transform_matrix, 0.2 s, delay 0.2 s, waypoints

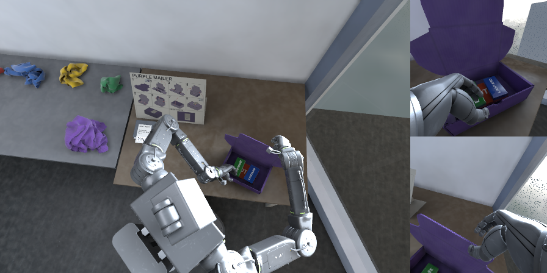R 564 -5 317, -15 31 -94, 93 37 -3, 27, tips 13 21 104, 18 60 105, 4 62 105, -10 59 102, -23 61 92. L 376 23 103, 14 -56 -81, -94 -32 7, 24, tips 13 -22 104, 18 -58 105, 3 -60 105, -11 -59 103, -23 -60 92. Base. Camera 106 -76 1374, 23 27 -94, 76 -65 -1
right matrix: -0.342 0.928 -0.150 0.564 0.876 0.373 0.306 -0.005 0.340 -0.027 -0.940 0.317; gripper: 0.027; thumb: 0.013 0.021 0.104; index: 0.018 0.060 0.105; middle: 0.004 0.062 0.105; ring: -0.010 0.059 0.102; little: -0.023 0.061 0.092
left matrix: 0.302 -0.944 0.136 0.376 -0.760 -0.324 -0.563 0.023 0.576 0.067 -0.815 0.103; gripper: 0.024; thumb: 0.013 -0.022 0.104; index: 0.018 -0.058 0.105; middle: 0.003 -0.060 0.105; ring: -0.011 -0.059 0.103; little: -0.023 -0.060 0.092
base: 0.000 0.000 0.000

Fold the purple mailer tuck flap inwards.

right matrix: -0.342 0.928 -0.150 0.565 0.876 0.373 0.306 -0.004 0.340 -0.027 -0.940 0.289; gripper: 0.022; thumb: 0.013 0.023 0.104; index: 0.018 0.056 0.105; middle: 0.004 0.057 0.105; ring: -0.010 0.055 0.102; little: -0.023 0.057 0.092
left matrix: 0.302 -0.943 0.136 0.377 -0.760 -0.325 -0.563 0.023 0.575 0.067 -0.815 0.077; gripper: 0.021; thumb: 0.013 -0.027 0.103; index: 0.018 -0.055 0.105; middle: 0.003 -0.057 0.105; ring: -0.011 -0.054 0.102; little: -0.023 -0.056 0.092
base: 0.001 0.000 0.000
